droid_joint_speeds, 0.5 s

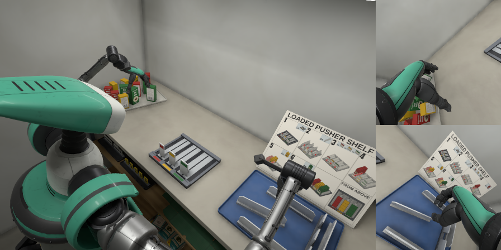R joints 104 78 -74 89 91 -71 -3, 565 -426 168, 0 -1 -100, 97 25 0, 24, tips 15 28 124, 24 67 125, 6 66 125, -10 40 66, -22 39 59. L joints 57 74 -9 113 75 -97 24, 480 378 228, 0 0 -100, -100 0 0, 96, tips 15 12 123, 21 -106 124, 4 -106 125, -12 -107 122, -28 -104 102. Torso joints 188. Base. Camera 6 -553 772, 54 59 -60, 77 -63 6

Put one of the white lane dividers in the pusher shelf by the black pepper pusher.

[-0.10, 0.03, -0.02, 0.07, 0.04, 0.12, -0.03, 0.76, 0.000, 0.000, 0.000, 0.000, 0.000, 0.000, 0.000, 0.000, 0.000, 0.000, 0.000, 0.000, 0.000, 0.000, 0.000, -0.01, 0.01, 0.01, 0.00, 0.01, 0.01, 0.00, 0.00, 0.000, 0.000, 0.000, 0.000, 0.000, 0.000, 0.000, 0.000, 0.000, 0.000, 0.000, 0.000, 0.000, 0.000, 0.000, 0.000, 0.000, 0.000, 0.000]
